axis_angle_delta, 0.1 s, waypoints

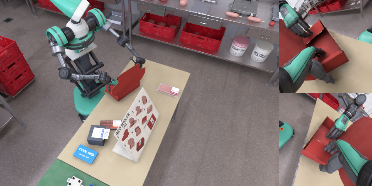R 560 -104 882, -1 -14 -99, 7 99 -14, 57, tips 15 12 124, 21 82 126, 4 85 125, -12 82 122, -28 84 109. L 566 104 816, 0 0 -100, 3 100 0, 95, tips 15 9 124, 21 -102 125, 5 -100 124, -12 -102 122, -28 -101 104. Base. Camera 1449 -753 2119, -43 48 -77, 73 68 1

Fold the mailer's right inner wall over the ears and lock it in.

right position: 0.2 -0.4 -1.5; rotation: 0.08 0.92 -0.37 0.1; gripper: 5.8; thumb: 0.0 0.0 0.0; index: 0.0 -0.1 -0.1; middle: 0.0 0.2 0.0; ring: 0.0 0.0 0.0
left position: -0.3 0.9 -2.3; rotation: 0.96 0.28 -0.05 5.0; gripper: 8.0; thumb: 0.1 -0.2 0.1; index: 0.0 0.0 0.0; middle: 0.2 2.5 0.2; ring: 0.0 0.0 0.0; little: 0.0 0.0 0.0
base: 0.0 -0.1 0.0
